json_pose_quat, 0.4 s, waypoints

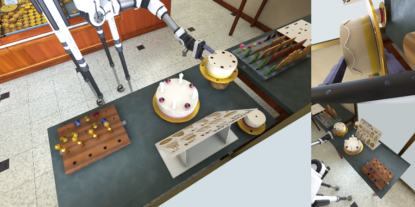R 783 400 196, 100 -9 -3, -3 1 -100, 74. Base. Camera 1110 -323 825, -42 35 -84, 68 73 -3
{"arm": {"position": [0.783, 0.400, 0.196], "rotation": [0.473, -0.483, 0.530, -0.512], "gripper": 0.074}, "base": [0.000, 0.000, 0.000]}

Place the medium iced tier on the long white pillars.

{"arm": {"position": [0.730, 0.245, 0.244], "rotation": [0.478, -0.470, 0.522, -0.527], "gripper": 0.065}}
